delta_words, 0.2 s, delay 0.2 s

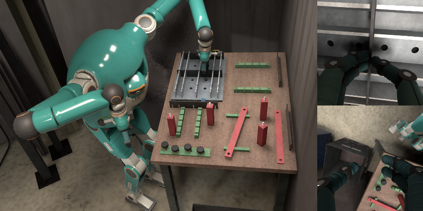R -266 1009 874, 0 100 0, -22 0 98, 39, tips 0 -29 146, 12 27 147, -12 27 147. L 72 1204 1475, -6 99 9, -18 8 -98, 1, tips 0 9 145, 12 -9 146, -12 -9 147. Base. Camera 1267, -10 69 71, 99 14 0

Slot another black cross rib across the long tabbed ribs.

R right 1 open 1t500500500i500500500m500500500 L up 7 tipaway 0 open 11t500506500i500495500m500494499 B500500500
